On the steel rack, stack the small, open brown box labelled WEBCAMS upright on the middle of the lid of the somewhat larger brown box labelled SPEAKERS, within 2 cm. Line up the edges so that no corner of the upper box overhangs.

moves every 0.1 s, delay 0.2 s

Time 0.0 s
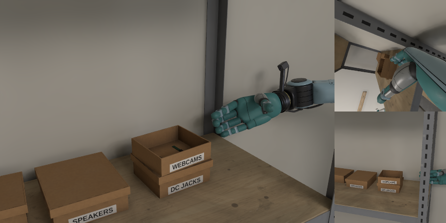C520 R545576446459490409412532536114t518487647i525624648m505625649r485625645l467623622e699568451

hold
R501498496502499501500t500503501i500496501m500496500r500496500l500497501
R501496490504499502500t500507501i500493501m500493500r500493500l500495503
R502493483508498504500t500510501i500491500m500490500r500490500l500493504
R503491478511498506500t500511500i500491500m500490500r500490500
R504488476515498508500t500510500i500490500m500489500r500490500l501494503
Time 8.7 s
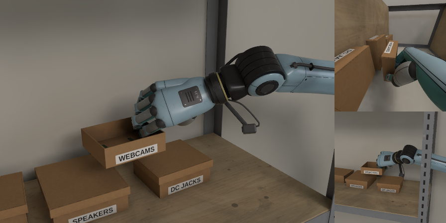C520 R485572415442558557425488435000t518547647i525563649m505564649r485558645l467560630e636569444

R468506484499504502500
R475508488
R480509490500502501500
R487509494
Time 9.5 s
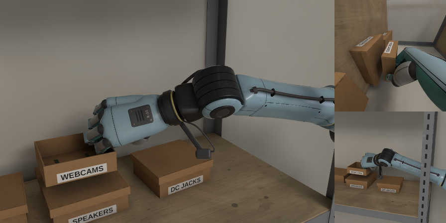C520 R465577405446557562420487442000t518547647i525563649m505564649r485558645l467560630e613581432

hold
R500500500
hold
R500501500
R501502501
R502504501
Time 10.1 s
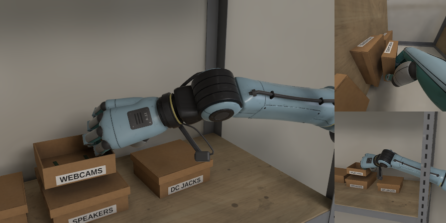C520 R465578405446557562420486442000t518547647i525563649m505564649r485558645l467560630e613581432

R502505501501499499500t501515495m500494498
R502505501
R501506501
R502506501
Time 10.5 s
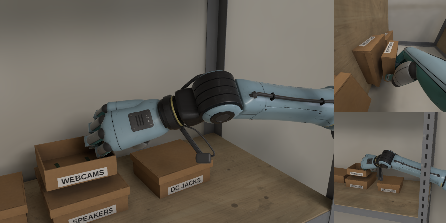C520 R466579405446557562420487441000t518547647i524563649m505563649r485558645l467560630e614581433

R502506500500500499500
R502505501501500499500
R502505501
R501505501
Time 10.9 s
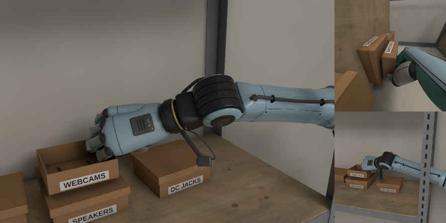C520 R466581406446557562420488441000t517547648i524563649m504563649r485558645l467560630e615580433

R501504500
R500504500
R501503500
R500503500
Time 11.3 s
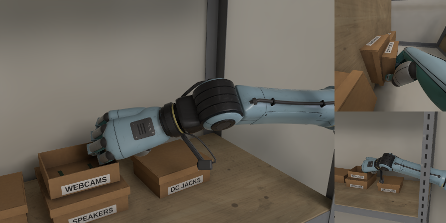C520 R466583406446557562420489441000t517547648i524563649m504563649r485558645l467560630e616580434

R500503500
hold
R500499500
hold
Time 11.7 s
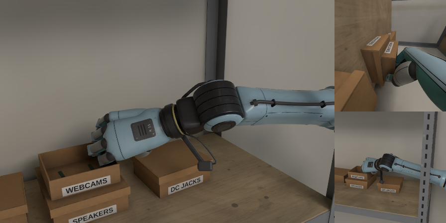C520 R467583406446556562420489441000t517547647i524563649m504563649r485558645l467560630e616580434

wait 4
Rt501509497i500494498m500496498
R500500500t500502500i500499500m500499500
Rt500499500i500501500m500501500r500501500l500501500
hold
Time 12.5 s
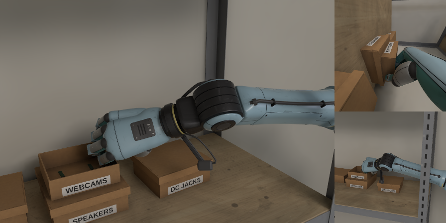C520 R467583406446557562420489441000t517546648i525564649m504564650r485558645l467560630e616580434

Rt500500499i500501499m500501499r500502500l500502500
Rt500499500i500501500m500501500r500502500l500502500
Rt500496500i500504500m500504500r500504500l500505500
Rt501491500i500508500m500508500r500508500l500509500
Rt501489500i500511500m500511500r500514500l500513500
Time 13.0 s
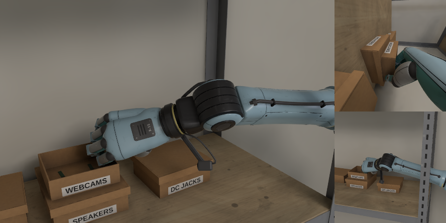C520 R466583406446557562420489441003t517545648i525565649m504565649r485559645l467562630e616580434

Rt501491500i500510500m500510500r500510500l500514500
Rt500496500r500509500l500510500
Rr500507500l500506500
hold
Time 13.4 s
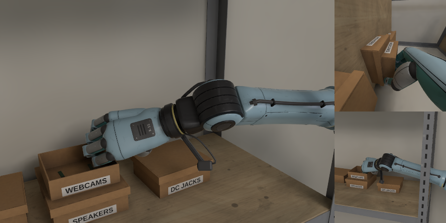C520 R466583406446557562420489441026t518533648i525577649m504578649r485573645l467578630e616580434

hold
R501498500
R501493500
R503486500
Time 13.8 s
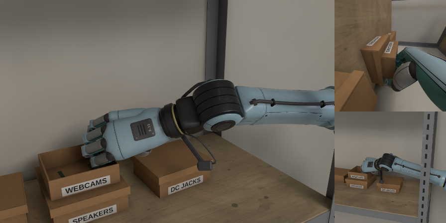C520 R466583406446557562420489441028t518533648i525578649m504579649r485579645l467582630e616580434

R506479500
R510473503500499500500
R517470508
R524469515
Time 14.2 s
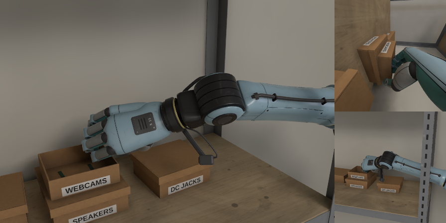C520 R467579406446557562420489441028t518533648i525578649m504579649r485579645l467582630e616580433

R532469522
R535474527
R536479529
R534483528
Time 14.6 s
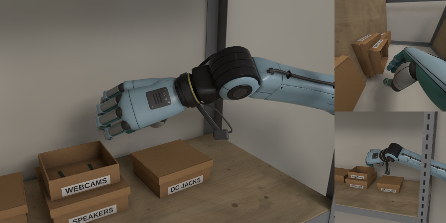C520 R475568410446557562421489440028t518533648i525578649m504579649r485579645l467582630e622576437

R531486525
R528488523
R524491519
R520493517
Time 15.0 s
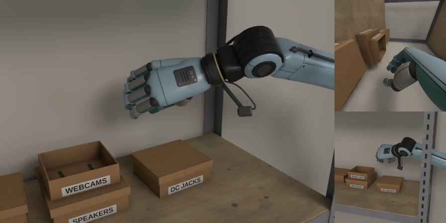C520 R487562420445556562421489440028t518533648i525578649m504579649r485579645l467582630e635569444

R516495513
R512496510
hold
hold
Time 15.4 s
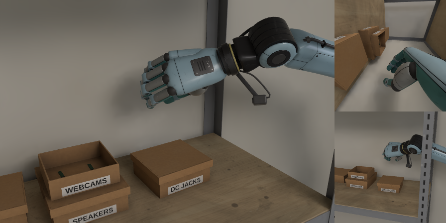C520 R495559427445556562421489440028t518533648i525578649m504579649r485579645l467582630e644566448

hold
hold
hold
hold
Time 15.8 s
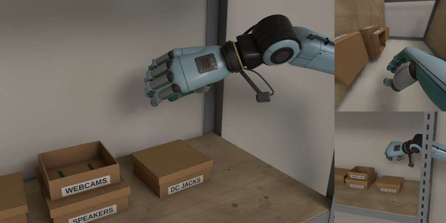C520 R497558428446557562421489440028t518533648i525578649m504579649r485579645l467582630e645566449

hold
hold
hold
hold
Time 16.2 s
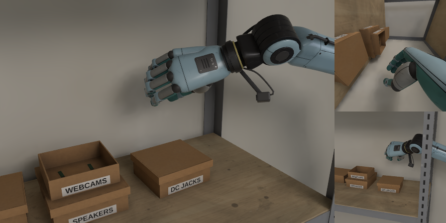C520 R497558428446557562420489440028t518533648i525578649m504579649r485579645l467582630e645566449

hold
hold
hold
hold
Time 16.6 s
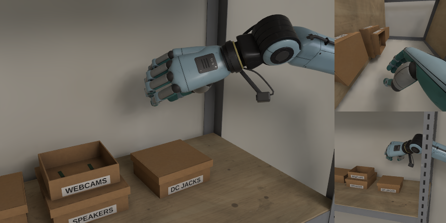C520 R497558428446557562420489440028t518533648i525578649m504579649r485579645l467582630e645566449

done
